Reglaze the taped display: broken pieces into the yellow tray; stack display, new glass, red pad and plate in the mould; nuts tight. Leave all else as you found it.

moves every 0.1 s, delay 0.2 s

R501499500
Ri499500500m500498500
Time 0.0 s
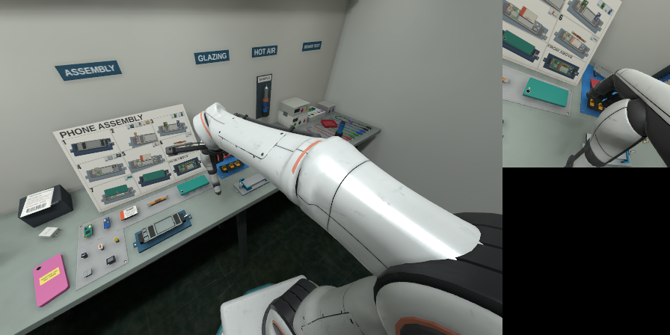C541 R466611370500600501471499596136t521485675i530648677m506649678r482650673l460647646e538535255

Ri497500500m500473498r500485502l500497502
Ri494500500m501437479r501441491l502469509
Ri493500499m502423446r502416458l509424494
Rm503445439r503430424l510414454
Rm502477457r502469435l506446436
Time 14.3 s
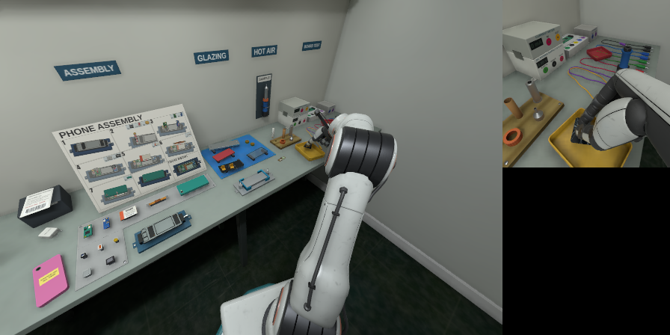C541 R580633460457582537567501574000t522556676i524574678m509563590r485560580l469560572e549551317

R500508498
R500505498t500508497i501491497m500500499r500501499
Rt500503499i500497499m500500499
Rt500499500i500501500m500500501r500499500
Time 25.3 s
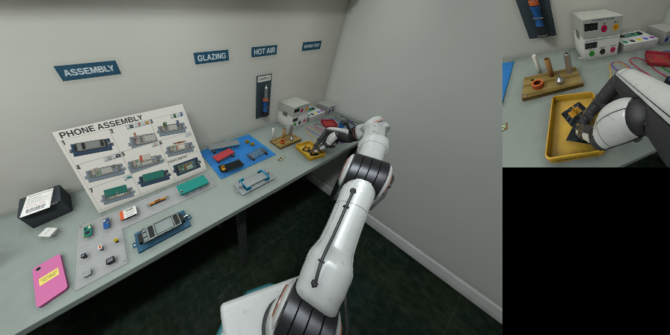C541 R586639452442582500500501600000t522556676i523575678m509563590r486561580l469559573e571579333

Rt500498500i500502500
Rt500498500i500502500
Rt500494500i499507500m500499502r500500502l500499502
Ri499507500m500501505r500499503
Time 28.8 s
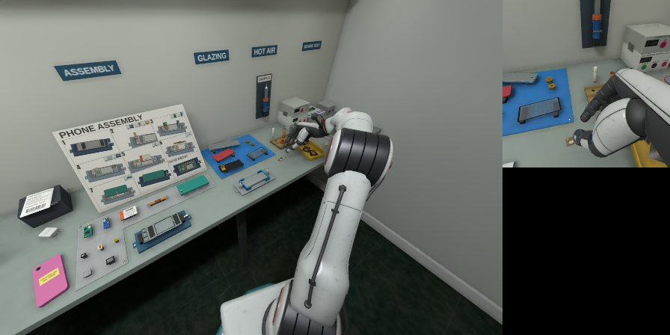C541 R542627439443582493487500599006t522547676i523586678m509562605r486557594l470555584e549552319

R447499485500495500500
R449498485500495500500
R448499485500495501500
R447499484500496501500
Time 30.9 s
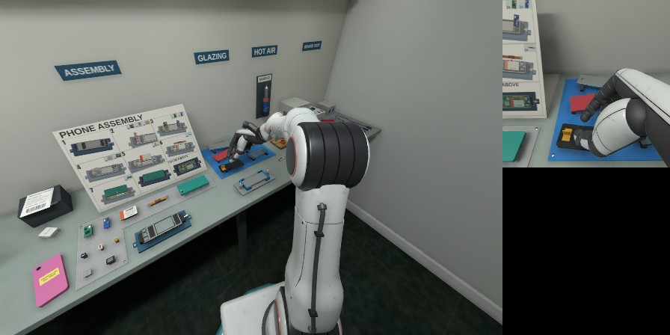C541 R475628418446582481468500595006t522547676i523586678m509562605r486557594l470555584e528541304

R485512492
R487512493501500500500
R491510495
R495506496
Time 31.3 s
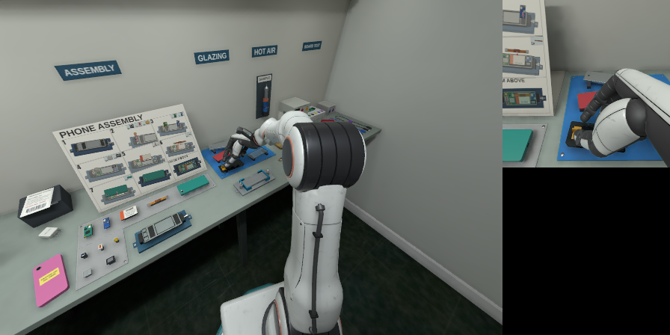C541 R469633415446582481468500595006t522547676i523586678m509562605r486557594l470555584e526541304

R499502498
R500500499
hold
Rt500505500i500495500
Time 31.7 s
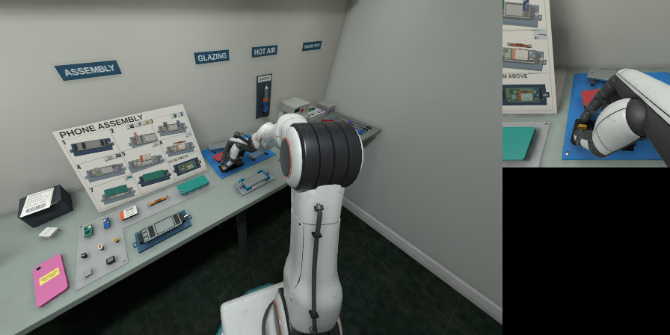C541 R467636414446582482468500595006t522547676i523586678m509562605r486557594l470555584e526541304

hold
Ri500495500
Rt500504500i501495500
Rt500504500i501495500
Rt500504500i501494500
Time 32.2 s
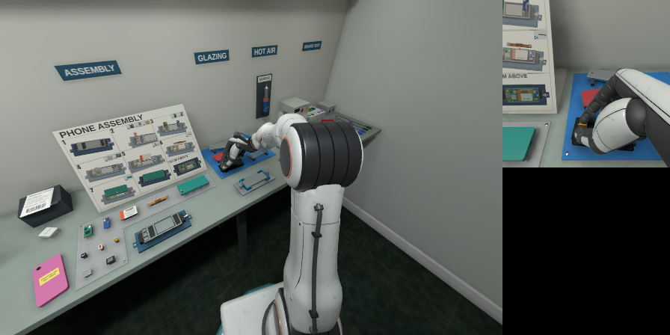C541 R467636414446582482468500595000t522551677i523581678m509562605r486557594l470555584e525541304

Rt499504500i500495500
Rt499504500
Rt500503499i501496498
Rt501506498i502492497m500500497r500501497l500501497
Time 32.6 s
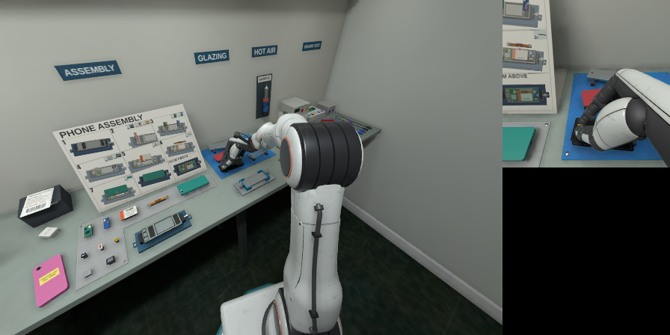C541 R467636414446582482468500595000t522555677i523576679m509562605r486557594l470555584e526541304

Rt501511496i502488495m500499495r500500496l501500496
Rr500500496l501501496
Rm500500495r500500496l501501496
Ri502488496m500500495r500500496
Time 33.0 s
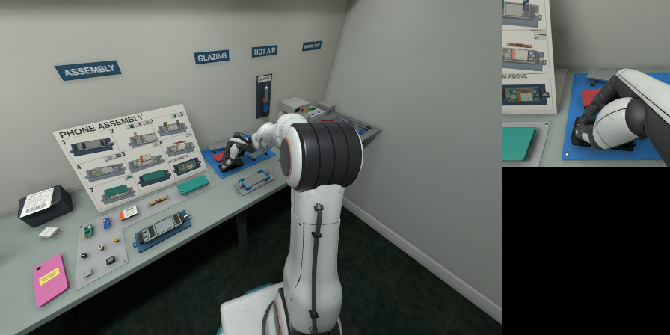C541 R467636414446582482468500595000t522556677i524575678m509562602r486557591l470556582e526541304

Rr500500496l500501497
Rm500500496r500501496l500501497
Rm500500496r500501496l500501497
hold
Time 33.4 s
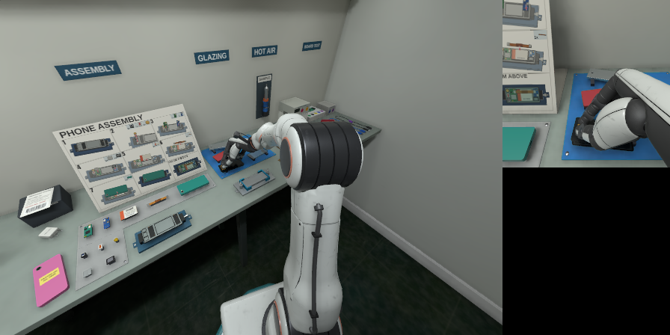C541 R467636414446582482468500595000t522556676i523575678m509561596r486557587l470557578e526541304

Rm500501496r499501496l500501497
R501499499
hold
Rm500502498r500502499l500501499
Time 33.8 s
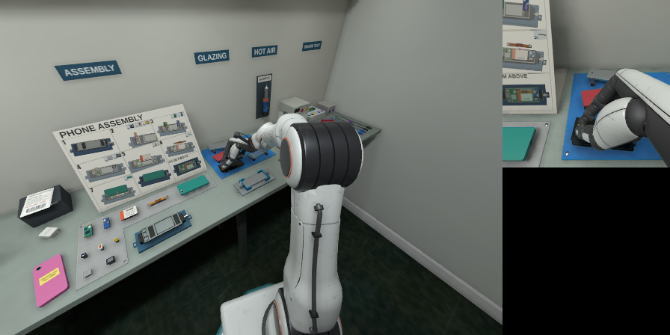C541 R467636414446582482468500595000t522556676i523575678m509562592r486558582l470558574e526541304

hold
hold
R501494499
R502488500
R506480501
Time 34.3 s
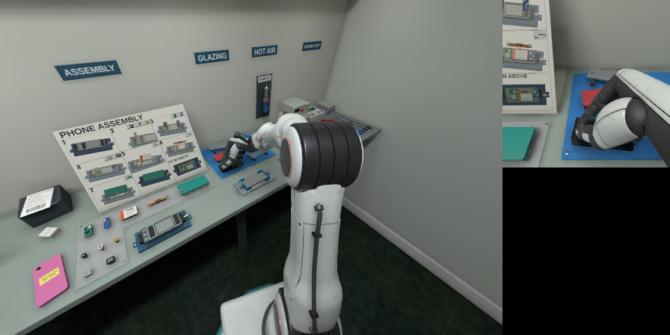C541 R467636414446582482468500595000t522556676i523575678m509564589r486560580l469560572e526541304

R511478502r499501499
R522483505500501500500
R533491509500502500500
R543496511500503500500
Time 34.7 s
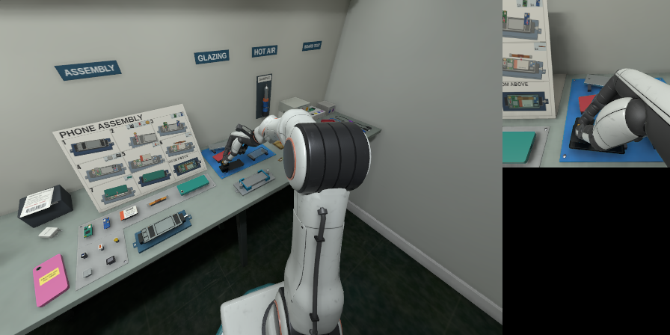C541 R470628415446582482468500595000t522556676i523575678m509564589r486561580l469560572e526540302

R549499513500503500500
R551499514500503500500
R551500514500503500500
R552499514500503500500
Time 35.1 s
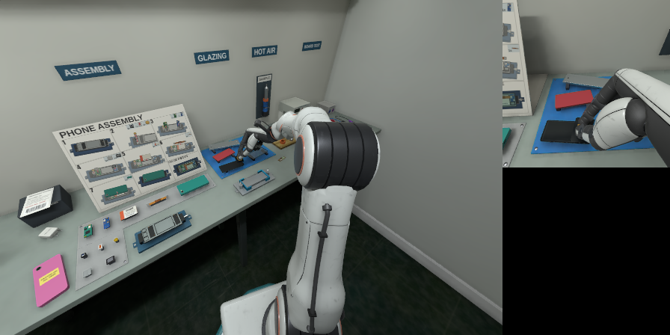C541 R489626421445582485472499596000t522556676i523575678m509564589r485561579l469560572e531541304

R552500513500503500500
R551500513500503500500
R551499513500504500500
R552499513500504499500
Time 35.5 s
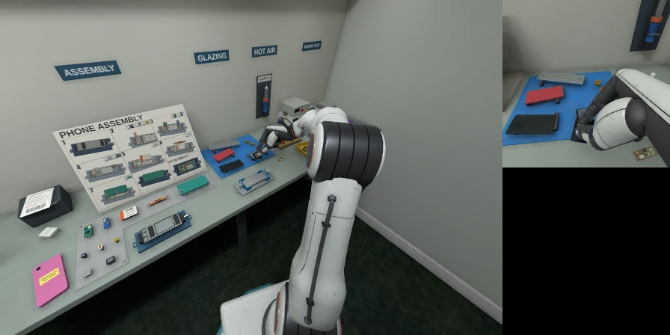C541 R511627428444582487476499597000t522556676i523575678m509564589r485561579l469560572e537544310

R552499514500503499500
R550500514500503500500
R550500513500503500500
R551499513500504500500
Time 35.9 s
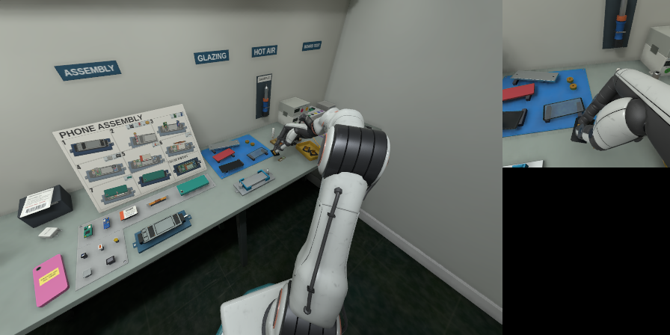C541 R533627435444582489481500598000t522556676i523575678m509564589r485561579l469560572e545549316

R552499513500504500500
R551499513501504500500
R551500513501503499500
R546503512500503499500
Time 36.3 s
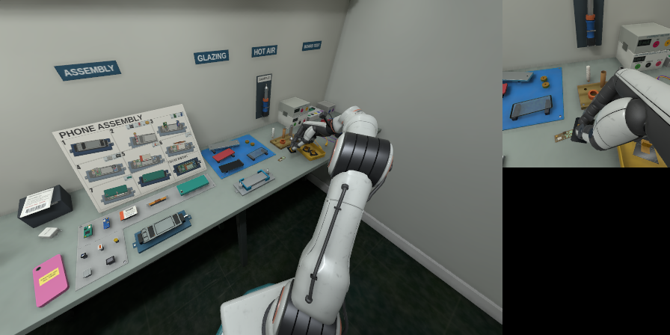C541 R556627442443582492486500599000t522556676i523575678m509564589r485561579l469560572e555557323

R542508511500503500500
R531516508501502500500
R520522505501502500500
R509520503
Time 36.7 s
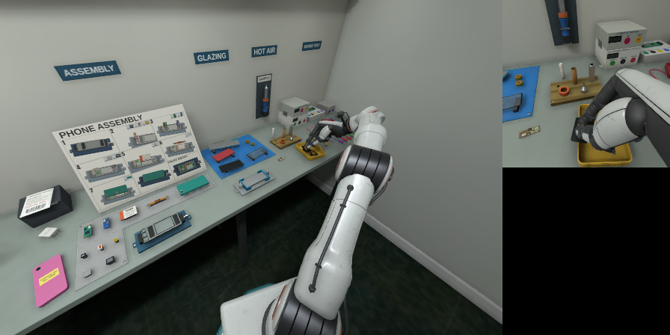C541 R575630448443582494490500600000t522556676i523575678m509564589r485561579l469560572e565570330

R503514500
R499508499
R499504499t501508497i501492497
R499501499t500503499i500497499
